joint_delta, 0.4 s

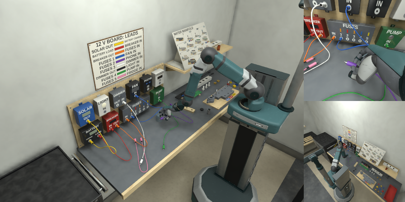R joints 65 51 119 -36 51, 322 -478 930, 55 -8 -83, -23 -97 -6, 2, tips 17 34 107, 19 57 108, 7 46 62. Torso joints 777. Base. Camera 1275 307 1951, -60 -56 -57, -68 73 0

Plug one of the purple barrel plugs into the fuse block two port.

R528478412674758498t502511494i501490494m500500500 B500500500
